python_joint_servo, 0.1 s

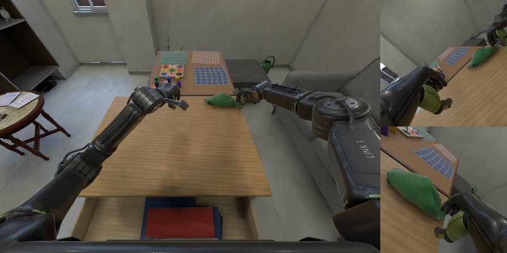R joints 84 28 -116 45 88 -25 29, 720 -286 792, 11 3 -99, 99 0 11, 43, tips 15 18 125, 21 75 125, 4 76 126, -13 76 122, -27 78 109. L joints 45 22 -42 109 17 -75 35, 575 64 929, 35 -9 -93, -90 25 -36, 31, tips 15 -24 124, 21 -70 125, 4 -70 125, -12 -70 122, -28 -72 109. Torso joints 368. Base. Head 0 50. Camera 101 -1 1332, 64 0 -77, 0 -100 0
right.servo_j([1.467, 0.493, -2.016, 0.779, 1.529, -0.442, 0.506])
right.gripper.move(0.043)
right.move_thumb(0.015, 0.018, 0.125)
right.move_index(0.021, 0.075, 0.125)
right.move_middle(0.004, 0.076, 0.126)
right.move_ring(-0.013, 0.076, 0.122)
right.move_little(-0.027, 0.078, 0.109)
left.servo_j([0.794, 0.392, -0.738, 1.895, 0.298, -1.314, 0.616])
left.gripper.move(0.031)
left.move_thumb(0.015, -0.024, 0.124)
left.move_index(0.021, -0.070, 0.125)
left.move_middle(0.004, -0.070, 0.125)
left.move_ring(-0.012, -0.070, 0.122)
left.move_little(-0.028, -0.072, 0.109)
torso.move(0.368)
base.move(0.000, 0.000, 0.000)
head.move(0.000, 0.873)

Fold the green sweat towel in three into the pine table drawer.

right.servo_j([1.454, 0.486, -2.009, 0.762, 1.533, -0.435, 0.494])
right.gripper.move(0.042)
right.move_thumb(0.015, 0.018, 0.124)
right.move_middle(0.003, 0.076, 0.126)
right.move_ring(-0.013, 0.077, 0.122)
left.gripper.move(0.030)
left.move_index(0.021, -0.069, 0.125)
left.move_ring(-0.013, -0.070, 0.122)
left.move_little(-0.027, -0.072, 0.109)
